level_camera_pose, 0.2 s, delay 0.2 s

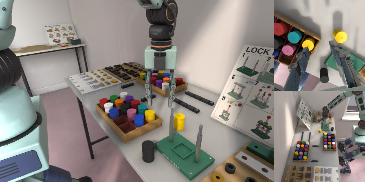R 66 290 521, -1 100 0, 98 1 -20, 56. Base. Camera 1184, -2 43 90, 100 5 0
R517573380499600500598501480056 B500500500

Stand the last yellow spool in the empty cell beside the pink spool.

R533578377500600500598500480056
